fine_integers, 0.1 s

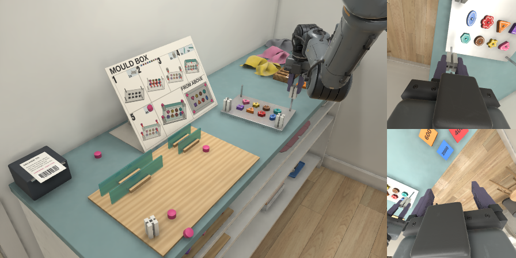R 619 -169 197, 0 0 -100, 0 -100 0, 94. L 532 66 113, 0 0 -100, 71 71 0, 26. Base. Camera -431 673 655, 81 -18 -57, -21 -98 1
61881,-16902,19745,-31416,-1,0,9400,53221,6630,11284,11998,29004,22,2552,0,0,0

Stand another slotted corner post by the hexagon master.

61889,-16901,19722,-31416,-1,0,9400,53129,6695,10917,11874,29058,20,53,-2,-4,-2
